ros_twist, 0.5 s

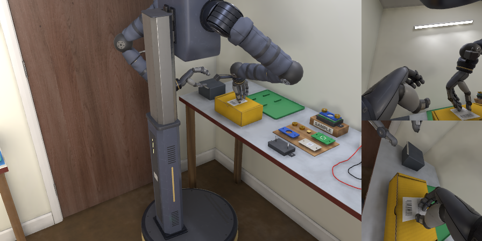R 316 35 96, 14 -10 -98, 48 88 -2, 15, tips 15 32 125, 20 65 126, 4 61 125, -13 61 122, -27 63 109. L 201 171 179, 86 -42 -30, -41 -21 -89, 40, tips 15 -19 124, 21 -74 125, 4 -75 125, -13 -75 122, -27 -77 110. Base. Camera -637 -1385 911, 35 80 -48, 91 -42 -4

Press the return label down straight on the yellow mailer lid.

right_twist: {linear: {x: 0.000, y: 0.000, z: 0.000}, angular: {x: 0.00, y: 0.00, z: 0.00}}
right_gripper: {position: 0.013}
right_thumb: {thumb_x: 0.000, thumb_y: -0.002, thumb_z: 0.000}
right_index: {index_x: 0.001, index_y: 0.014, index_z: 0.004}
right_middle: {middle_x: 0.000, middle_y: 0.000, middle_z: 0.000}
right_ring: {ring_x: 0.000, ring_y: 0.000, ring_z: 0.000}
right_little: {little_x: 0.000, little_y: 0.000, little_z: 0.000}
left_twist: {linear: {x: 0.000, y: 0.000, z: 0.000}, angular: {x: 0.00, y: 0.00, z: 0.00}}
left_gripper: {position: 0.040}
left_thumb: {thumb_x: 0.000, thumb_y: 0.000, thumb_z: 0.000}
left_index: {index_x: 0.000, index_y: 0.000, index_z: 0.000}
left_middle: {middle_x: 0.000, middle_y: 0.000, middle_z: 0.000}
left_ring: {ring_x: 0.000, ring_y: 0.000, ring_z: 0.000}
left_little: {little_x: 0.000, little_y: 0.000, little_z: 0.000}
cmd_vel: {linear: {x: 0.000, y: 0.000}, angular: {z: 0.000}}
